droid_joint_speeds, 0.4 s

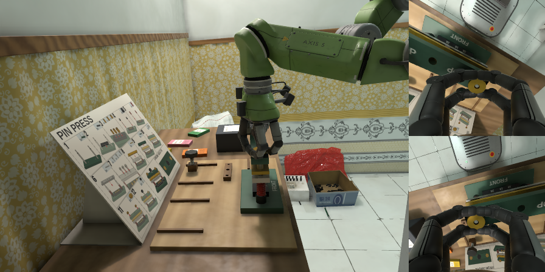R joints -22 -43 77 69 46 -128 -9, 372 -78 146, 0 0 -100, 21 98 0, 0, tips 19 -6 127, 18 5 127, -18 5 127, -18 -6 127. L joints -22 -43 75 71 46 -129 6, 372 80 146, 0 0 -100, -46 89 0, 0, tips 18 6 128, 18 -5 128, -18 -5 128, -18 5 129. Torso joints 804. Base. Camera 393 753 420, 14 -94 -31, -99 -12 -9

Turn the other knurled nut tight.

[-0.01, -0.16, 0.29, -0.25, -0.13, 0.18, 1.67, 1.00, -0.002, 0.003, 0.001, 0.000, -0.007, -0.004, 0.000, -0.007, -0.002, 0.000, 0.007, -0.001, 0.01, 0.15, -0.24, 0.17, 0.10, -0.15, -1.69, 1.00, 0.000, -0.003, 0.002, 0.000, 0.004, 0.003, 0.000, 0.000, 0.000, 0.000, 0.000, 0.000, 0.000, 0.000, 0.000, 0.000]
